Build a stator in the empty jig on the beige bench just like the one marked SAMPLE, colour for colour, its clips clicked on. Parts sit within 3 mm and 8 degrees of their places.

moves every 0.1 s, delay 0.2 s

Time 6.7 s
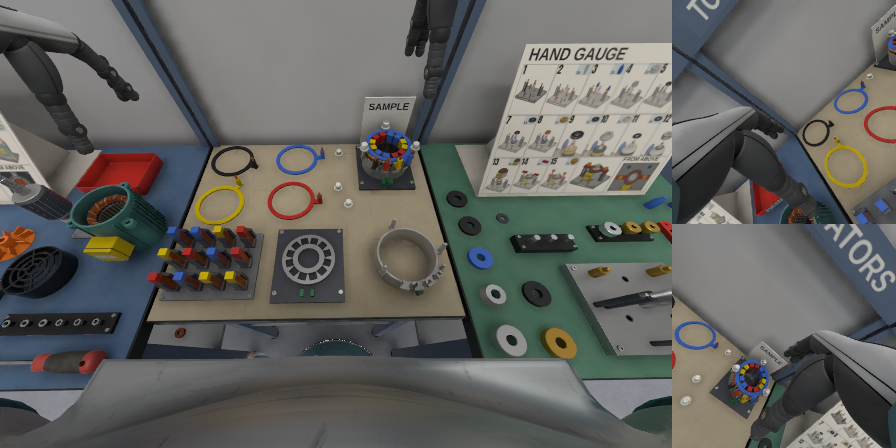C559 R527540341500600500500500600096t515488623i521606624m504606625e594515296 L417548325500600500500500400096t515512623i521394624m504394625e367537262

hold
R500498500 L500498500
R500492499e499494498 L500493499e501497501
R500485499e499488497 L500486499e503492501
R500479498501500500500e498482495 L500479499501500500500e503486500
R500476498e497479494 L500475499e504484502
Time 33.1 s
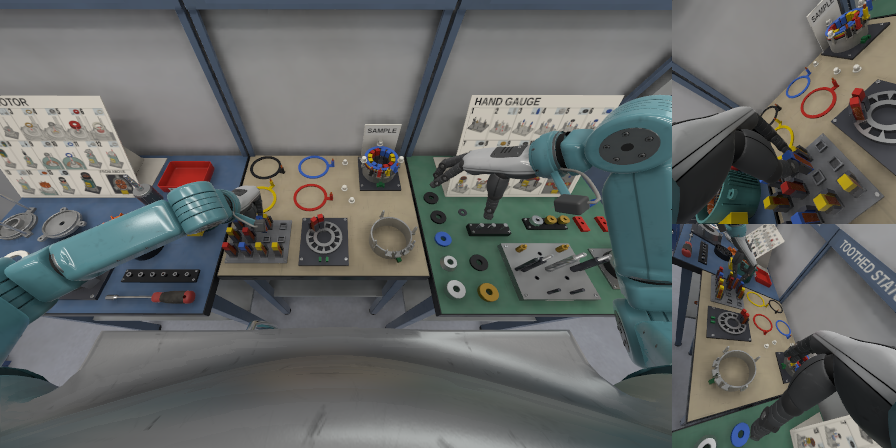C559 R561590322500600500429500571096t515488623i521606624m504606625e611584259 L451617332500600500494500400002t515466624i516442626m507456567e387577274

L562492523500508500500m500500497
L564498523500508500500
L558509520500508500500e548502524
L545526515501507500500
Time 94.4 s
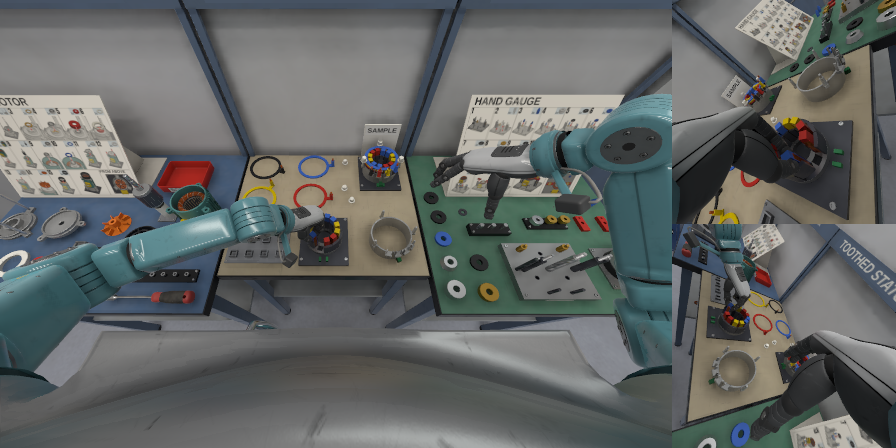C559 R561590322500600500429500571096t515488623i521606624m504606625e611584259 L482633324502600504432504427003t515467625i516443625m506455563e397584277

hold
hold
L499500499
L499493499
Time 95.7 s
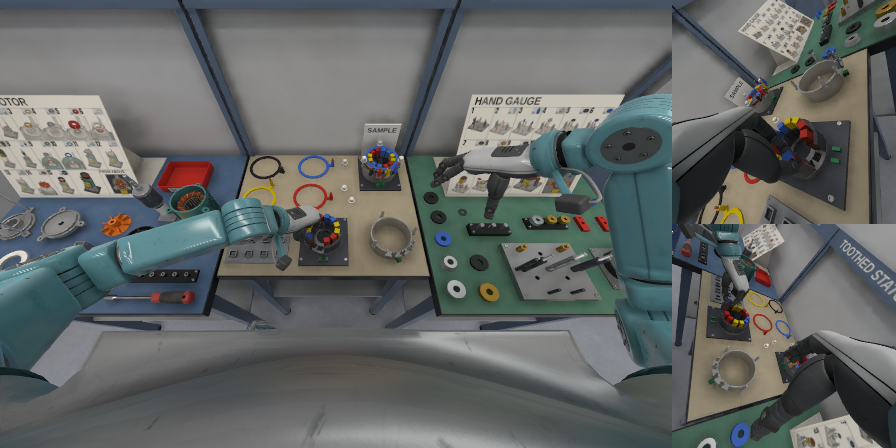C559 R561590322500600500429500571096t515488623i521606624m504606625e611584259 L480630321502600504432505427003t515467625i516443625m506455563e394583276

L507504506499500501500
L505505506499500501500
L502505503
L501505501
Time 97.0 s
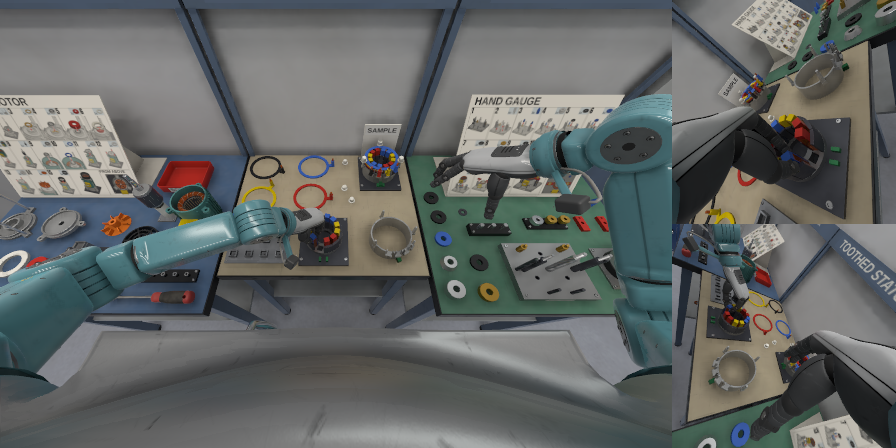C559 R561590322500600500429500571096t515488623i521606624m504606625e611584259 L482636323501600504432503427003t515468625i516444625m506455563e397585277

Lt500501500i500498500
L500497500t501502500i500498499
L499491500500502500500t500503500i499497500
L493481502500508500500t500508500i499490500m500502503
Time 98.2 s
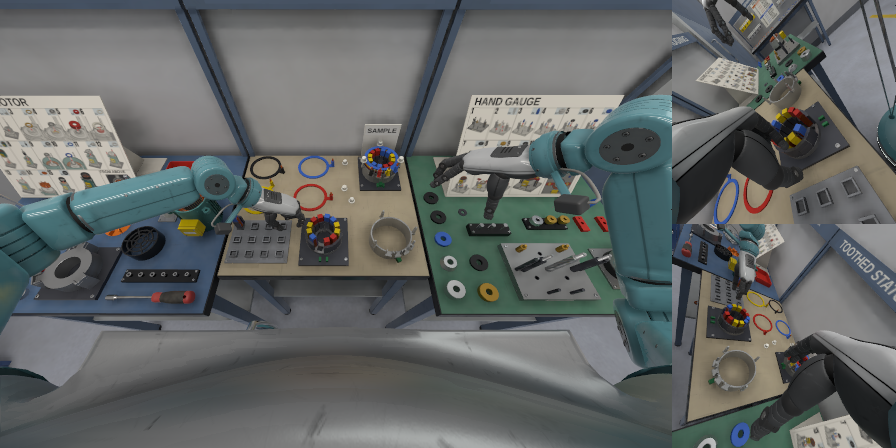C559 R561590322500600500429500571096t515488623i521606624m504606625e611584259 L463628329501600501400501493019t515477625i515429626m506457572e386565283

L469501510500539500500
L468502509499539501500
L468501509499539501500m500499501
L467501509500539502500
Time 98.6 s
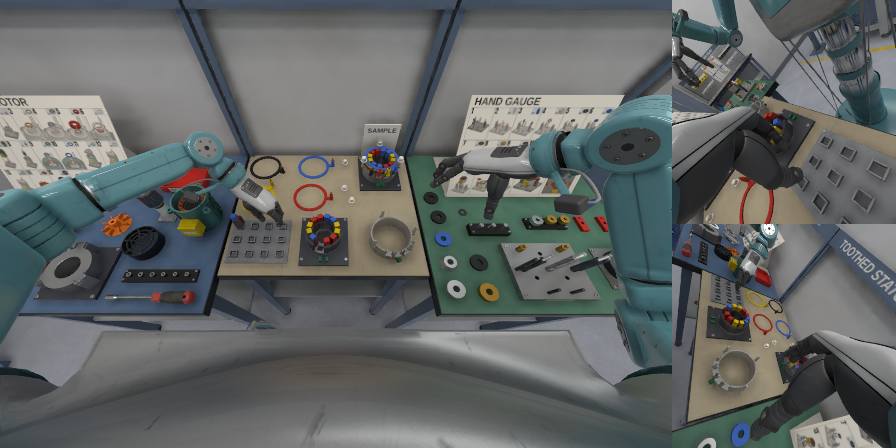C559 R561590322500600500429500571096t515488623i521606624m504606625e611584259 L449628332502600500412502547019t515477625i515429626m507457573e392565289

L467502509500539502500e525488522
L467502509500538502500
L467501509501538502500
L468503508501539502500
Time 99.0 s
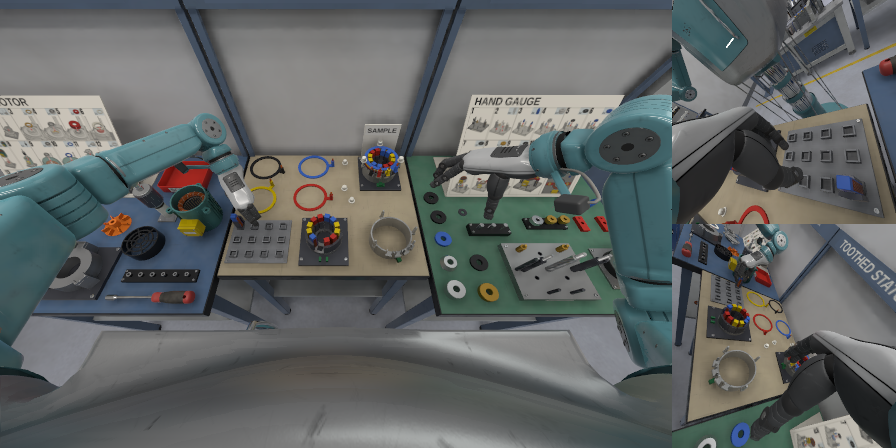C559 R561590322500600500429500571096t515488623i521606624m504606625e611584259 L436629336502600500450501587020t515477625i515429626m507456574e402561298

L469504509501538502500
L478504506500526502500
L490502503500512502500
L497501500500503502500
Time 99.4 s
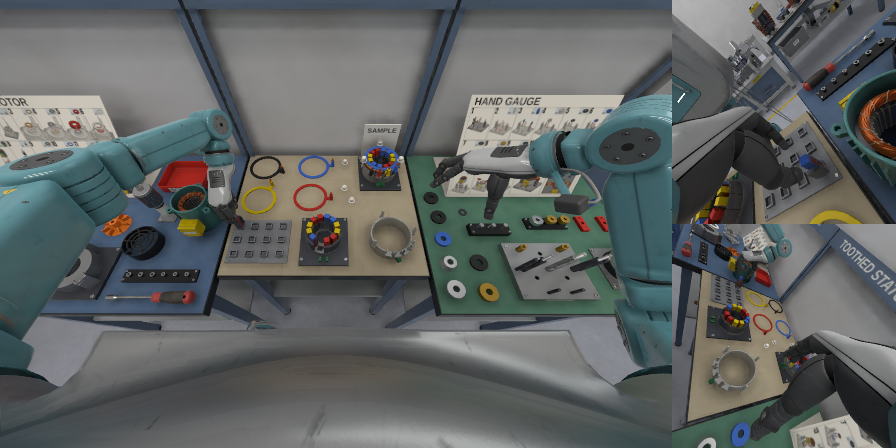C559 R561590322500600500429500571096t515488623i521606624m504606625e611584259 L424630339502600500497500600020t515477625i515429626m507456574e408560302

hold
L500500500
L500503500t500494500i500505500
L500508501i500506500
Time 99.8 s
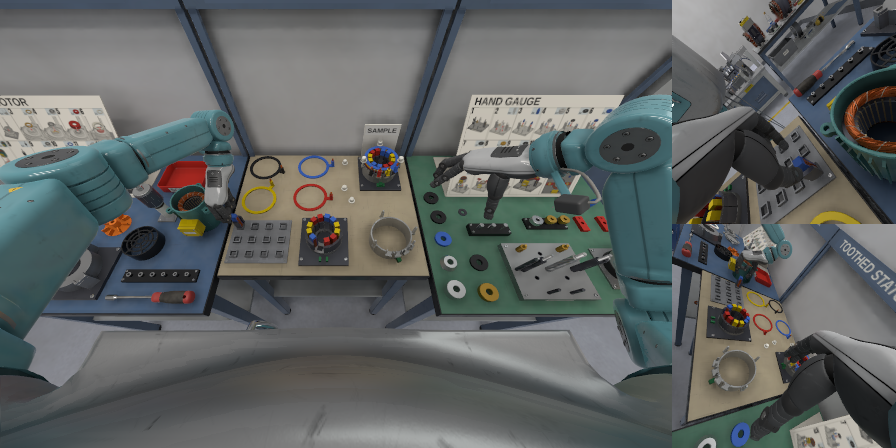C559 R561590322500600500429500571096t515488623i521606624m504606625e611584259 L423630339500600500500500600020t515477625i515429626m507456574e409560302

L500513501t499494500i500506500
L500514501501500501500t499495500i500506500
L499512500t500495500i501506500
L500507500t500495500i500506500
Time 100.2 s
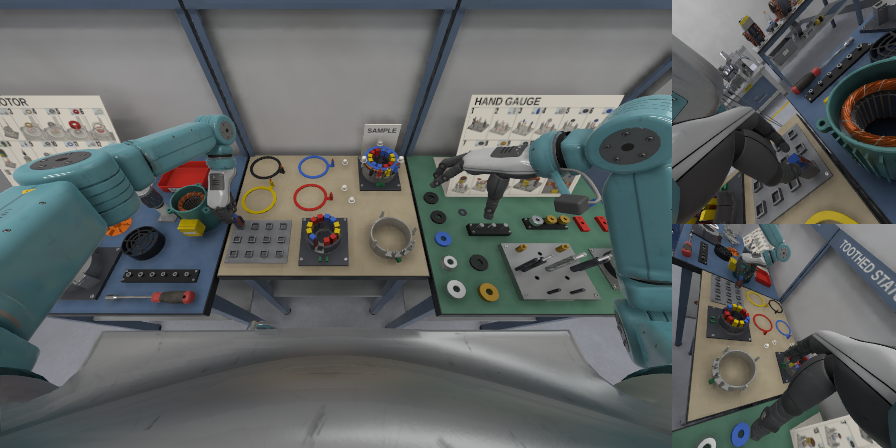C559 R561590322500600500429500571096t515488623i521606624m504606625e611584259 L423634340500600500500500600010t515471625i515435626m507456574e411562302

L500502500t500495500i501506500
Lt500495500i501506500
Lt500498499i500503499
Lt501493498i501507498m500500499
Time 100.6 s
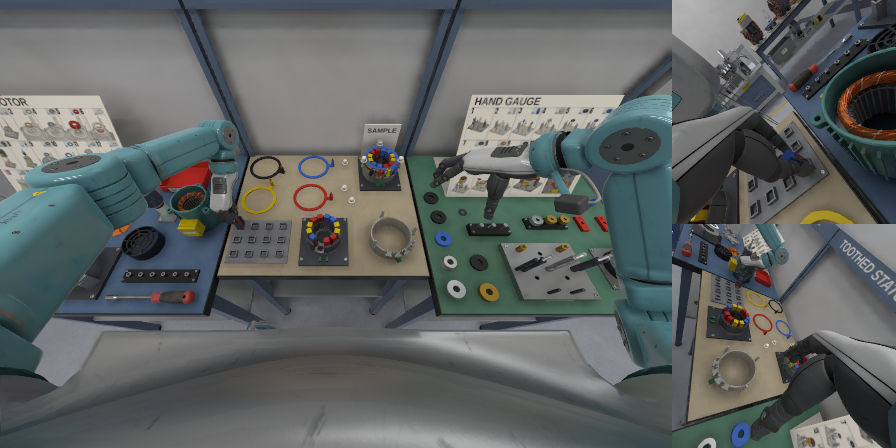C559 R561590322500600500429500571096t515488623i521606624m504606625e611584259 L423636340499600500500500600003t515467625i516441626m507456574e412563302

Lt501489496i501510496m500500497
Lt501487496i502512496
L500498500m500500497
L500493500t501487496i502513496m500500497
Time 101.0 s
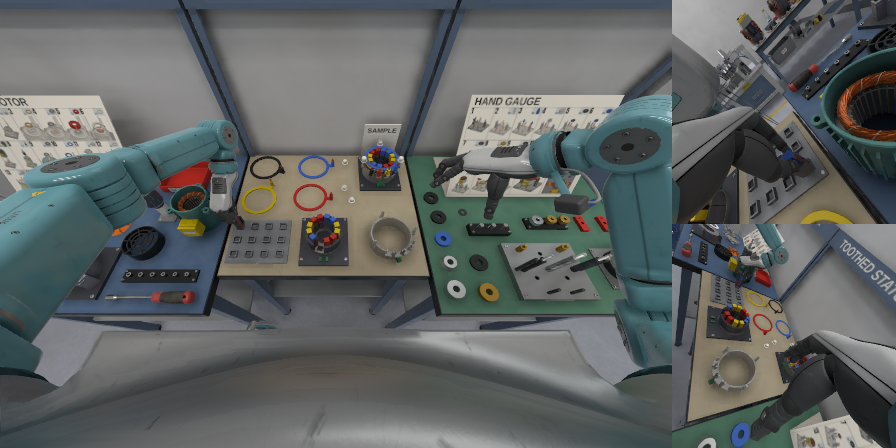C559 R561590322500600500429500571096t515488623i521606624m504606625e611584259 L423636340499600500500500600002t515466624i516442626m507456572e412563302

L501483500500496500500m500500497
L503470499500485500500m500500497e481484498
L507462497500474500500
L513464494500466500500m500500497
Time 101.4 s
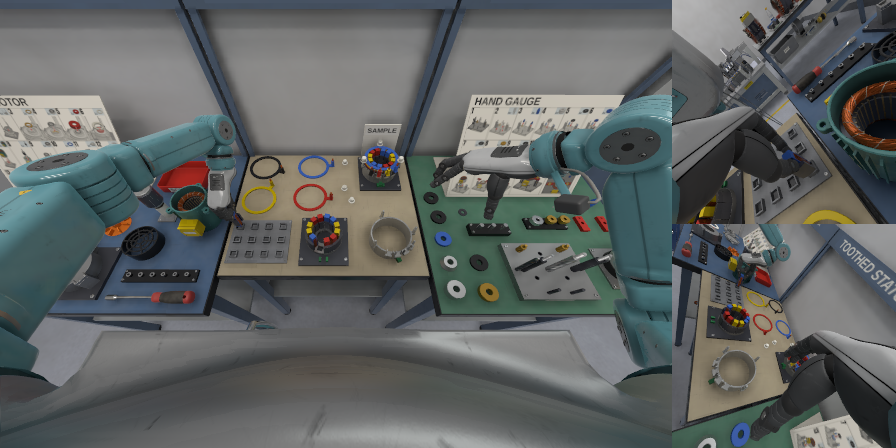C559 R561590322500600500429500571096t515488623i521606624m504606625e611584259 L424629340499600501491499600002t515466625i516442626m507456569e408559301

L520471491499462499500
L527480488499460499500
L531486487500460499500m500500497e470499479
L533491485500460499500e471499477
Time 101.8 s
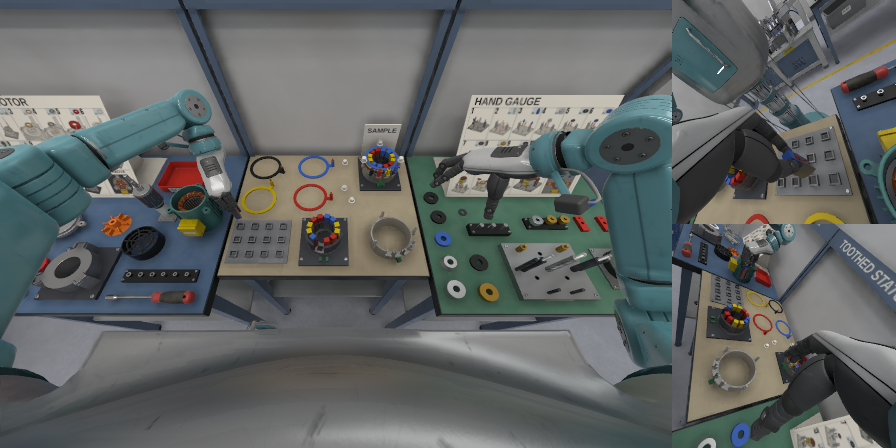C559 R561590322500600500429500571096t515488623i521606624m504606625e611584259 L432617336499600500442499581002t515466625i516442626m507456566e395556295

L534495485499460499500e474501476
L535498485499460499500e477502476
L535499485500460499500e480501478
L535500485501460499500e483499481
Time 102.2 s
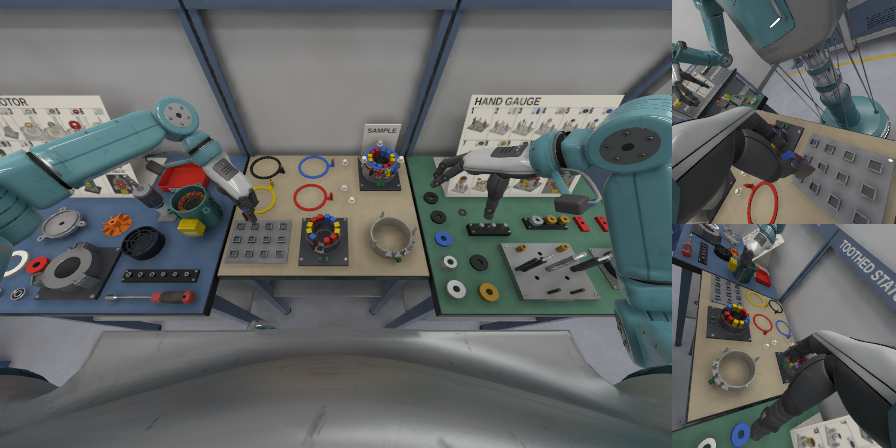C559 R561590322500600500429500571096t515488623i521606624m504606625e611584259 L446615330498600500407499536002t515466625i516442626m507456564e384556286

L534500485501460499500e488498486
L533500485500462499500e493501491
L533500485500464498500e501514494
L534501485501464499500e508529495
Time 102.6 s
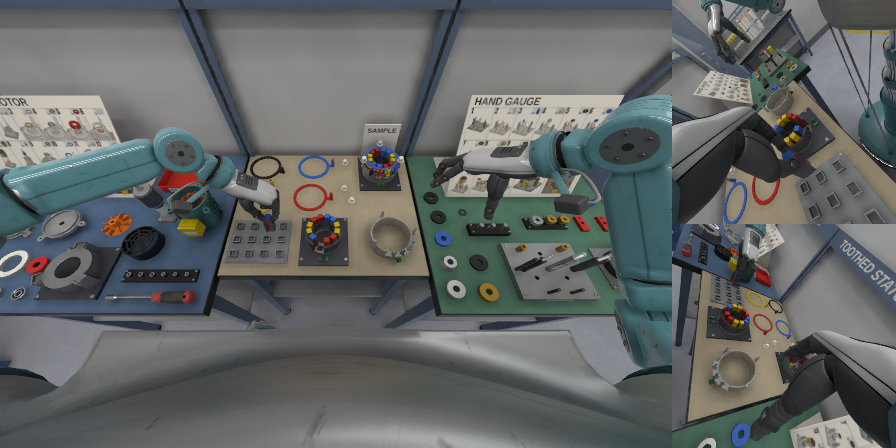C559 R561590322500600500429500571096t515488623i521606624m504606625e611584259 L459615324498600499402498480002t515466625i516442626m507456564e379556281

L534500485501463499500e517534501
L534501486501461499500
L534504487501460499500
L530511489501460499500
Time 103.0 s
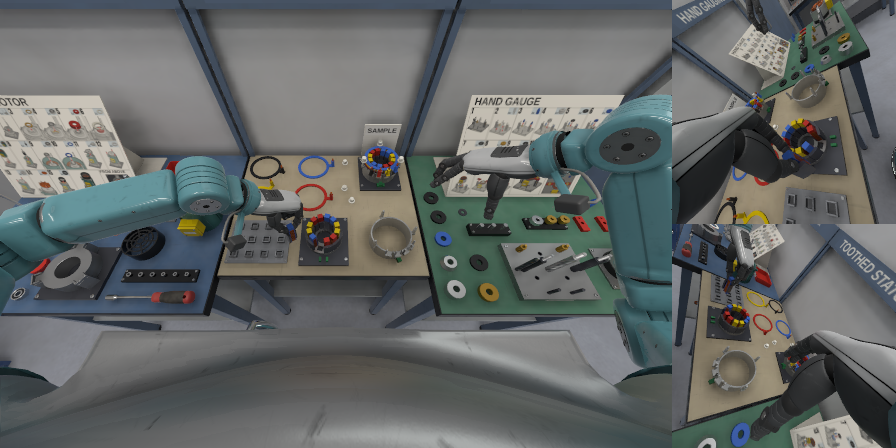C559 R561590322500600500429500571096t515488623i521606624m504606625e611584259 L473615318499600499426499432002t515466625i516442626m507456564e386569281

L524521492501462500500
L517531502500473500500
L510536511500485501500
L504526510500494501500
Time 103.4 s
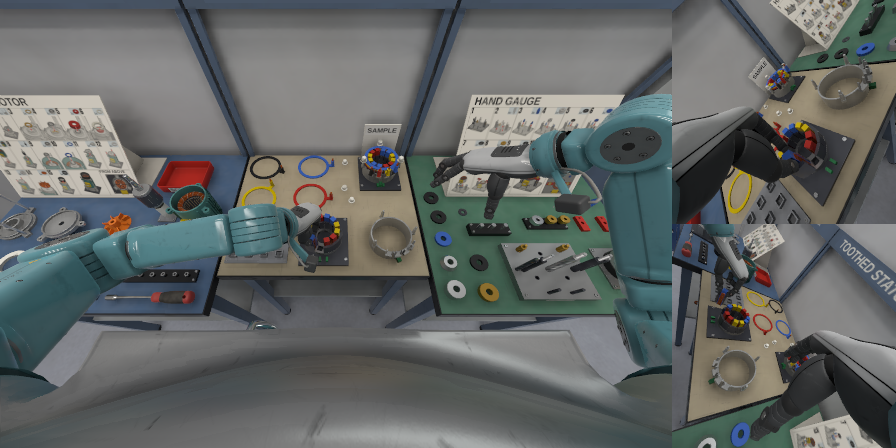C559 R561590322500600500429500571096t515488623i521606624m504606625e611584259 L484623315501600500469500405002t515466625i516442626m507456564e403585282

L501510504
Le499497502
hold
hold
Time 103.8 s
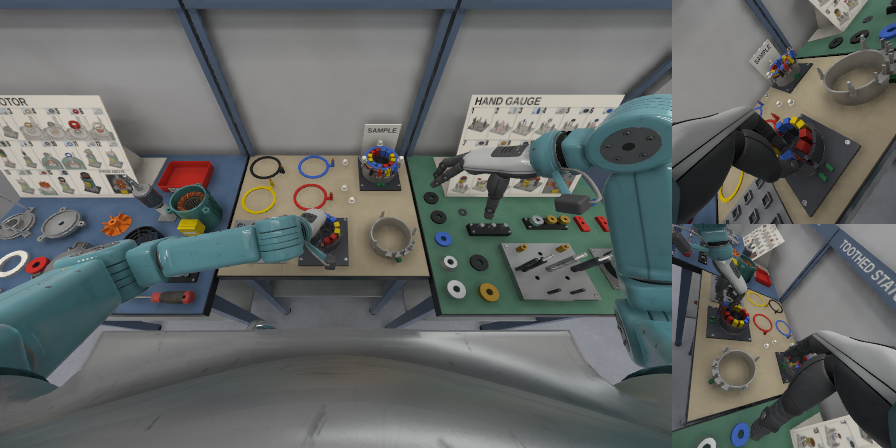C559 R561590322500600500429500571096t515488623i521606624m504606625e611584259 L485630318500600500474500403002t515466625i516442626m507456564e406587282

Lt503487496m500499499
L501501502502499499500
L502504506504497498500
L503505507504497498500
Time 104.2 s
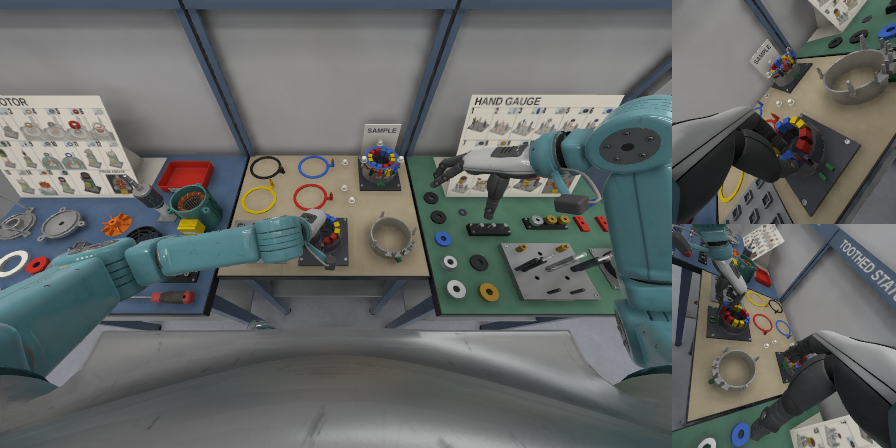C559 R561590322500600500429500571096t515488623i521606624m504606625e611584259 L485630318501600501475501403002t516466625i516442626m507455563e406587282

L502505505
L501506502
L500507500
L500507500
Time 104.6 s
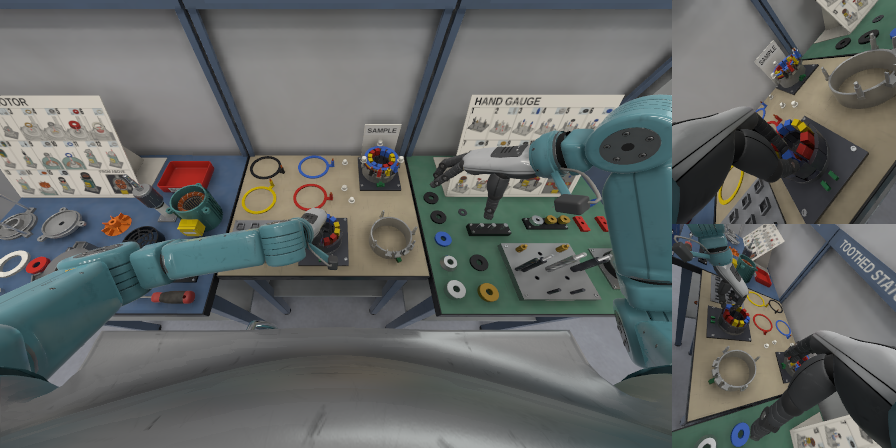C559 R561590322500600500429500571096t515488623i521606624m504606625e611584259 L486632321502600505477505403002t516466625i516442626m507455563e407589280

L500507500
L500505500
hold
L500501500
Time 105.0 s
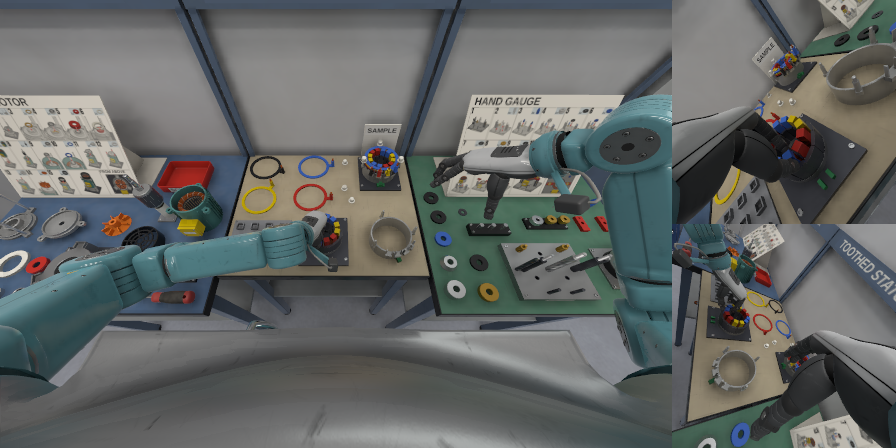C559 R561590322500600500429500571096t515488623i521606624m504606625e611584259 L486635321502600505477505403002t516466625i516442626m507455563e407590280

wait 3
Rt500497499i500504498m500502499
Rt500489495i500513493m500508495
Rt500482489i500520487m500517489 Lt500487496
Rt499480486i500521485m500518487
Rt500486488i500514488
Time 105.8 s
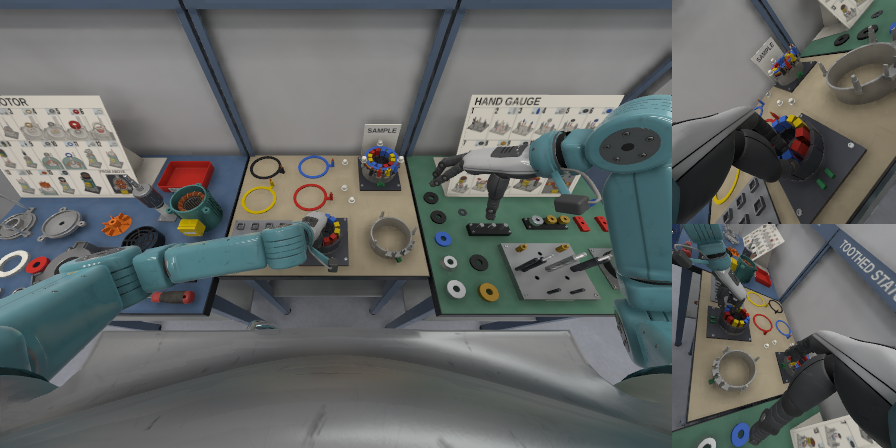C559 R561590322500600500429500571096t515478619i521615620m504614621e611584259 L486635321502600505477505403002t516466625i516442626m507455563e407590280

Rt502492492i500508492m500510492
Rt500497496
hold
R498503501500499500500t499502502i500496503m500496503 Lt501490497i502510496
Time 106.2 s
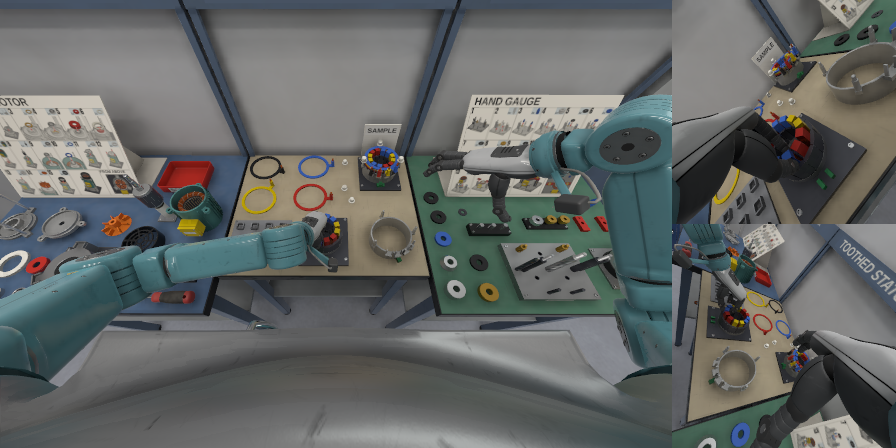C559 R561590322500600500429500571096t516464607i521630607m504629609e611584259 L486635321502600505477505403002t515466625i516442626m507455563e407590280

R487518504500492500500t500504505i500494505m500495505 L500501500t500497499i500503499
R476534507500484500500m500495505 L500502500t500501500i500499500
R470542509500480500500t500503503i500496503m500496503e480517506 Lt500501500i500499500
R469543509500479500500i500499500m500499500e478516508 L500501500t500502500i500498500
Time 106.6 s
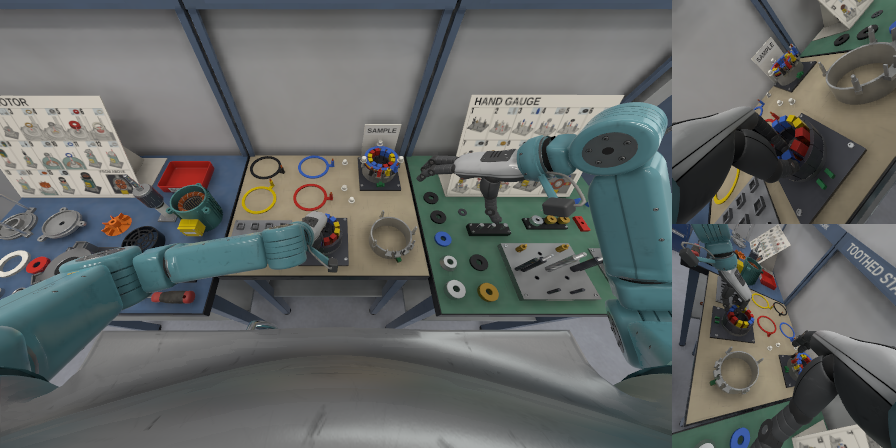C559 R555598324500600500421500562096t515467610i521625611m504626613e608587260 L486635321502600505477505403004t515467625i516441626m507455563e407590280

R469543508500480500500t500505502i500496502m500497501e478514509 L500497500t500502500i499498500
R470543508501481501500t500502501i500501500m500499500 L498489501t500505500i499493500m500500502
R474542507501483501500t500503501i500498501m500498501 L486472506500504500500t500506500i499493500m500499504
R480539505500487500500t500506504i500495503m500497502 L471457511499509500500t500504500m500501505e466469508
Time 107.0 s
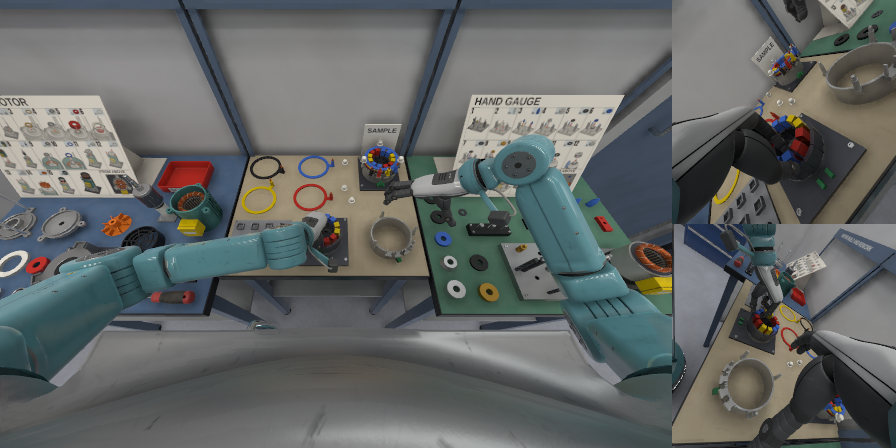C559 R542616327500600500407500536096t515471612i521622613m504623614e598593264 L485634321502600504477505403008t515470625i515438626m507455563e406589280

R489524503500493500500t500498499i500500501m500501500 L456457516499511501500m499502507e452458502
R496508501t500498499i500501500m500501500 L446464519499512501500e447453491
Rt500502501i500498501m500499500 L442468520499513501500m499499503
Rt500499500i500501499m500501500 L441468520499513500500m500500502
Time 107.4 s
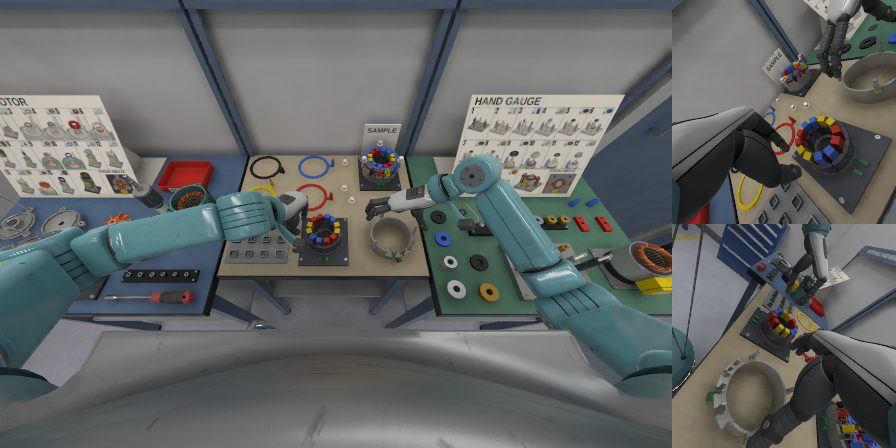C559 R537627329500600500403500524096t515472613i521622614m504623614e594595265 L469617327502600503463504407014t515474625i515432626m506457570e389574280

L441469521498513500500m500500502
L441469521498513501500m500500502
L441469521499513501500m500500502
Rt500499499 L441469521499513500500m500500502
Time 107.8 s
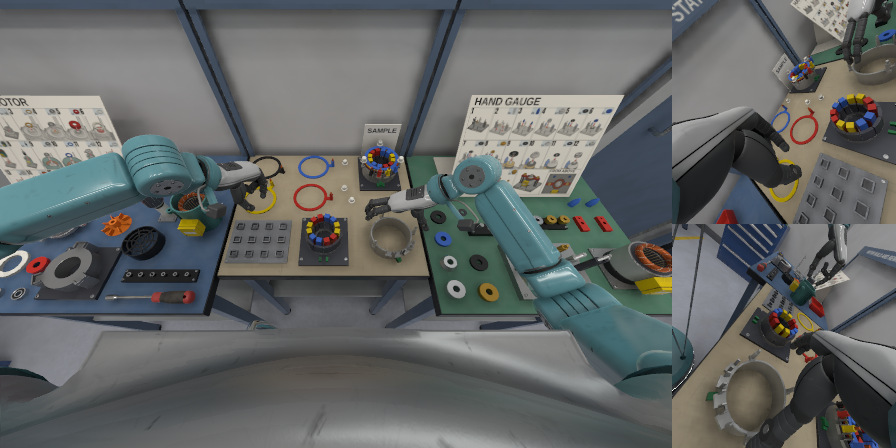C559 R537627329500600500403500524096t515471613i521622613m504623615e594595265 L444604335501600501446501416014t515474625i515432626m506457572e372555270

L441470521499513500500
L446472519499512501500
L467482511500508501500
L489494503
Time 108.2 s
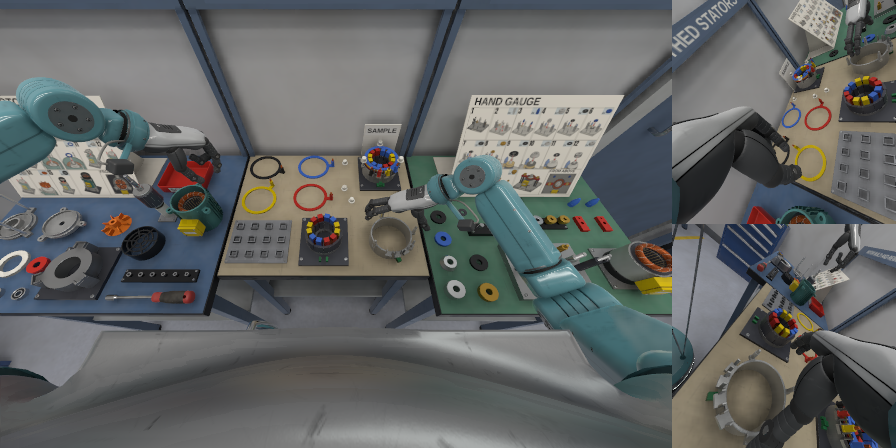C559 R537627329500600500403500524096t515470612i521623613m504623615e594595265 L419591344501600500432500427014t515474625i515432626m506457574e368547264

L499500500
hold
hold
hold
hold
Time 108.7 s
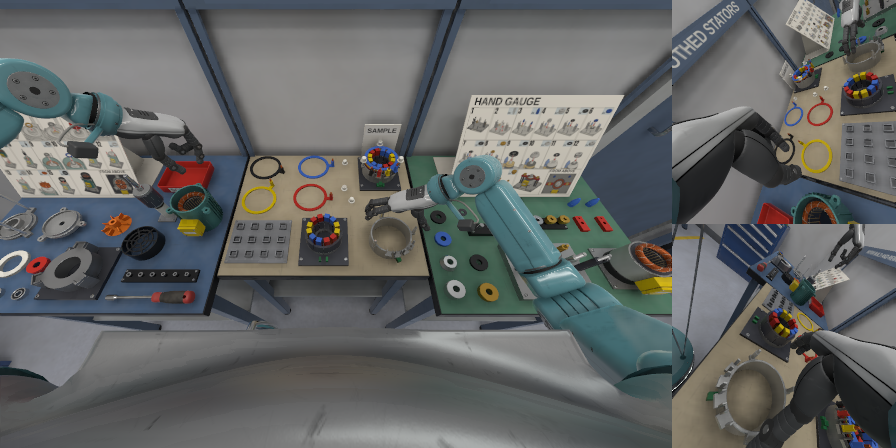C559 R537627329500600500403500524096t515470612i521623613m504623615e594595265 L416590345500600500430500429014t515474625i515432626m506457574e368546265

L501501500
hold
L500501500
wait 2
R500511500
R500523499
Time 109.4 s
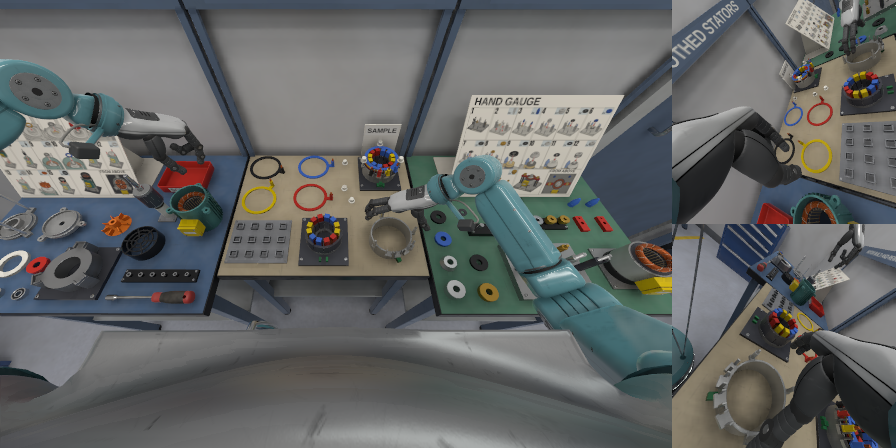C559 R537627329500600500403500524096t515470612i521623613m504623615e594595265 L416590345500600500429500429014t515474625i515432626m506457574e368547265

R500528498
R500527499
R499527499
R499526499
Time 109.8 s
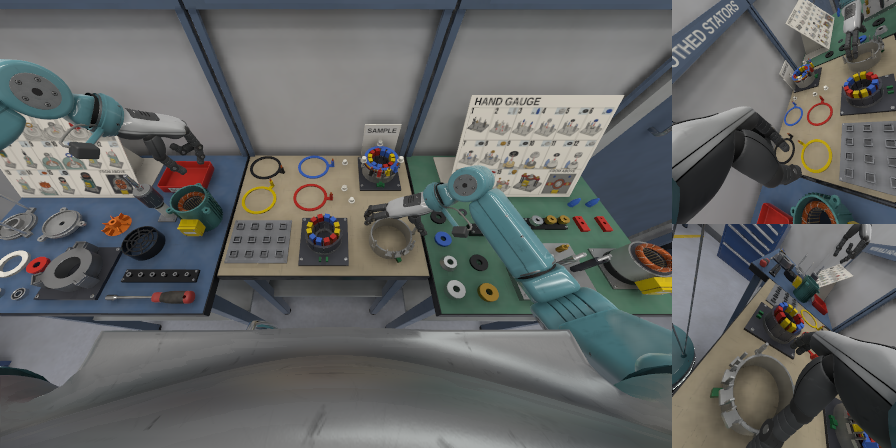C559 R537636328500600500403500524096t515470612i521623613m504624615e592597263 L416590345500600500430500429014t515474625i515432626m506457574e368547265

R500516499
hold
hold
R500500500
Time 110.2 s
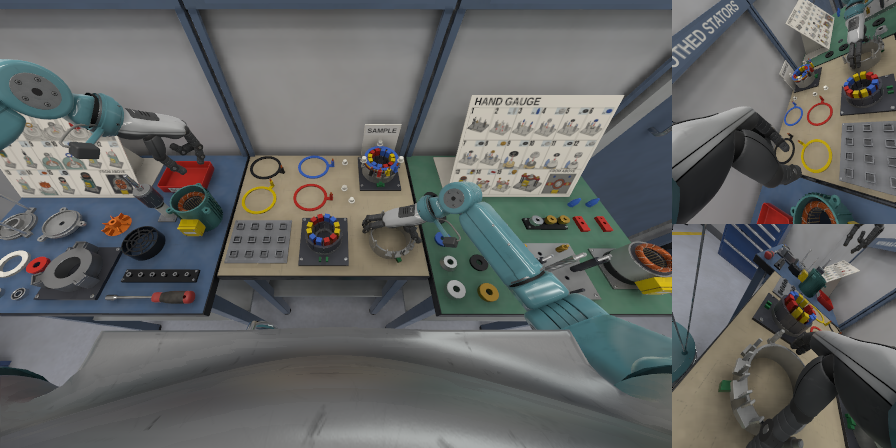C559 R537644328499600500403500524096t515470612i521623613m504624615e591599261 L416590345500600500430500429014t515474625i515432626m506457574e368547265

hold
Rt500503503i500496504m500494504
hold
Rt500503502i500494504m500494504
Rt500502501i500492505m500495504
Rt500502500i500493504m500495503
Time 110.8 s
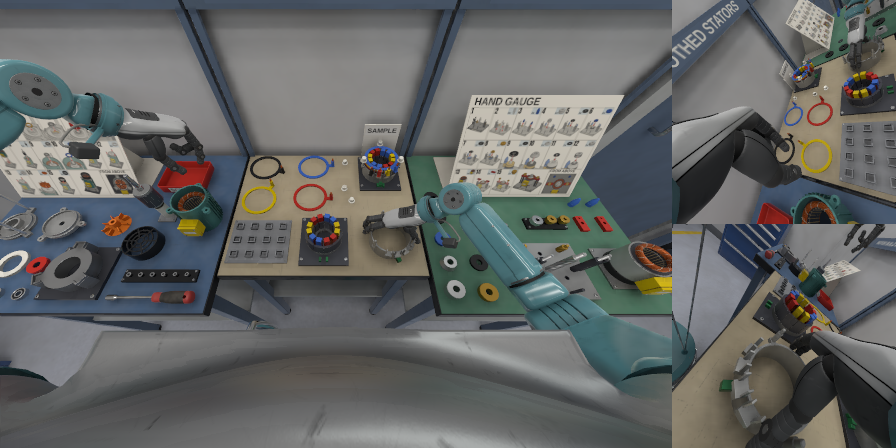C559 R537644328500600500403500524096t515473615i521620616m504619618e591599261 L416590345500600500430500429014t515474625i515432626m506457574e368547265

Rt500503501i500494503m500495503
Rt500504502i500499501m500494503
Rt500504503m500495503
Rt500504503m500495503
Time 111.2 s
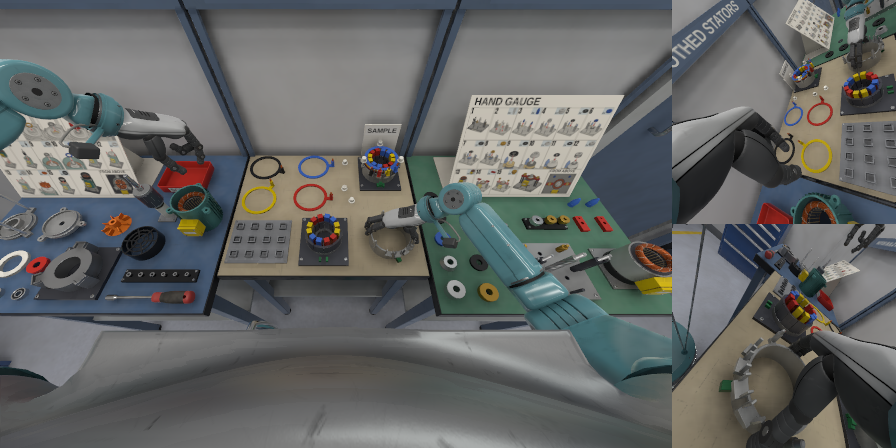C559 R537644328500600500403500524096t515476616i521613620m504613622e591599261 L416590345500600500430500429014t515474625i515432626m506457574e368547265

Rt500504502i500499500m500500499
R501500500500500499500t500502501i500494503m500498500
Rt500508503i500489504m500496501
Rt500514504i500485505m500492502
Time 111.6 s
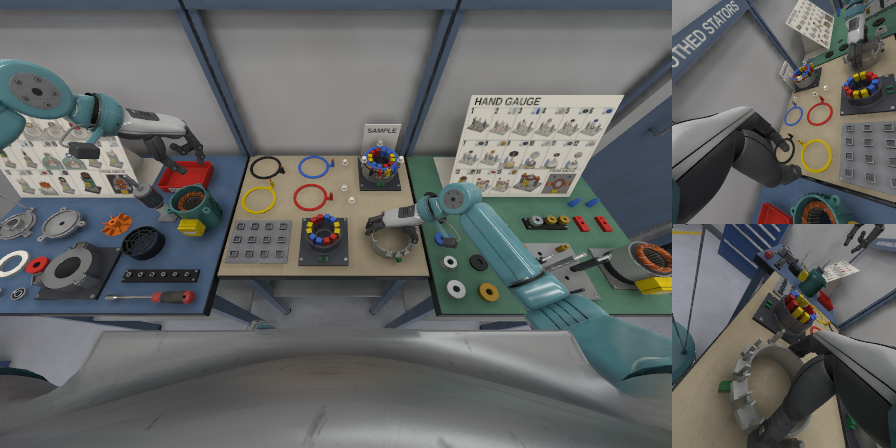C559 R537644328500600500403500524096t515479619i521614620m504611623e591599261 L416590345500600500430500429014t515474625i515432626m506457574e368547265

R500501500t500516504m500492501
R500501500500500500500
Rm500493501
R500498500i499487504
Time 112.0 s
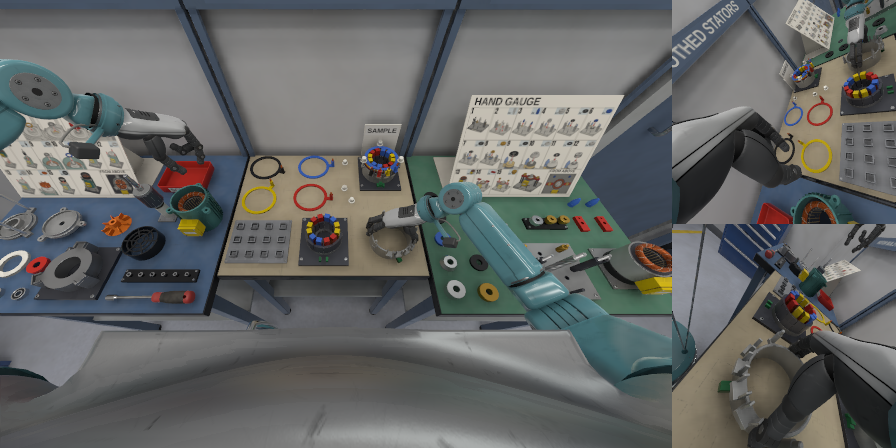C559 R537644328500600500403500524096t515482619i522611621m504609623e591599261 L416590345500600500430500429014t515474625i515432626m506457574e368547265

R499494500t500513503m500492501
R497479500500502500500
R493457501500505500500
R481448501500507500500
